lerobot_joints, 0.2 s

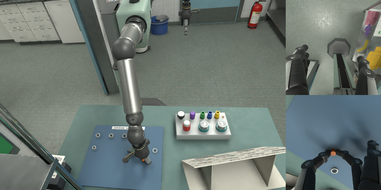R joints -9 112 -73 74 -7 38 -48, 150 -806 27, 2 2 -100, -77 64 0, 9, tips 0 -15 145, 23 91 138, 0 12 146, -23 91 139. L joints 130 39 -110 134 -73 26 -86, 380 155 236, 0 0 -100, 0 -100 0, 126, tips 0 76 145, 23 -74 147, 0 -74 147, -23 -74 147. Torso joints 770. Base. Camera 312 -1235 945, -17 68 -71, 99 12 -12
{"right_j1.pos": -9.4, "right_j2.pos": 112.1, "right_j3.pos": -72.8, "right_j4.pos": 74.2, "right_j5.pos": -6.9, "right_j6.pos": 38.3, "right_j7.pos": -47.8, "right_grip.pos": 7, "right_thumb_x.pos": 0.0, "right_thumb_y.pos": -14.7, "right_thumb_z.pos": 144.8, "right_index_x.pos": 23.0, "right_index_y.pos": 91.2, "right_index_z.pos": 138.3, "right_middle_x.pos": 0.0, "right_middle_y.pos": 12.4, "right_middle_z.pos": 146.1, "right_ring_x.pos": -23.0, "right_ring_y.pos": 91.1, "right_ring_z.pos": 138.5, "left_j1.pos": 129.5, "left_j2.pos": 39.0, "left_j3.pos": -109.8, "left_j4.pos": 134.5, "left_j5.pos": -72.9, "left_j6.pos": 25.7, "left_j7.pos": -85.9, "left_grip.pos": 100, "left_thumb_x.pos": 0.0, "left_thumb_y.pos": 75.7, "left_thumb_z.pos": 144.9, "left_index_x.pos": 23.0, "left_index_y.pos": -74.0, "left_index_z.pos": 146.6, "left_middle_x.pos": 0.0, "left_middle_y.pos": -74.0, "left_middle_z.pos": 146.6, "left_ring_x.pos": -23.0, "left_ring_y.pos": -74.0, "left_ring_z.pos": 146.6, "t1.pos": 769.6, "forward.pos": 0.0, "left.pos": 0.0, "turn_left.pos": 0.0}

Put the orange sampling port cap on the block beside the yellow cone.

{"right_j1.pos": -9.0, "right_j2.pos": 113.4, "right_j3.pos": -72.9, "right_j4.pos": 75.4, "right_j5.pos": -7.1, "right_j6.pos": 38.5, "right_j7.pos": -47.6, "right_grip.pos": 0, "right_thumb_x.pos": 0.0, "right_thumb_y.pos": -9.8, "right_thumb_z.pos": 143.0, "right_index_x.pos": 23.0, "right_index_y.pos": 88.2, "right_index_z.pos": 140.2, "right_middle_x.pos": 0.0, "right_middle_y.pos": 5.0, "right_middle_z.pos": 143.2, "right_ring_x.pos": -23.0, "right_ring_y.pos": 90.2, "right_ring_z.pos": 138.8, "left_j1.pos": 129.5, "left_j2.pos": 39.0, "left_j3.pos": -109.8, "left_j4.pos": 134.5, "left_j5.pos": -72.9, "left_j6.pos": 25.7, "left_j7.pos": -85.9, "left_grip.pos": 100, "left_thumb_x.pos": 0.0, "left_thumb_y.pos": 75.7, "left_thumb_z.pos": 144.9, "left_index_x.pos": 23.0, "left_index_y.pos": -74.0, "left_index_z.pos": 146.6, "left_middle_x.pos": 0.0, "left_middle_y.pos": -74.0, "left_middle_z.pos": 146.6, "left_ring_x.pos": -23.0, "left_ring_y.pos": -74.0, "left_ring_z.pos": 146.5, "t1.pos": 769.7, "forward.pos": 0.1, "left.pos": 0.0, "turn_left.pos": 0.0}
